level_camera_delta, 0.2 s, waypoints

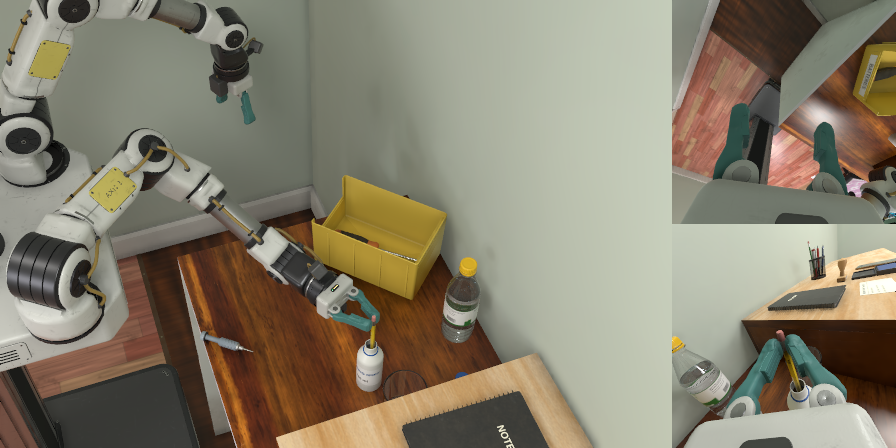R 60 1290 886, 76 0 -65, -65 0 -76, 4. L -200 1224 1357, 0 100 0, 69 0 -72, 72. Camera 1488, 0 76 65, 100 0 0

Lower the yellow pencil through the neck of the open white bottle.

R500537499501500501496 L500500500500502500500
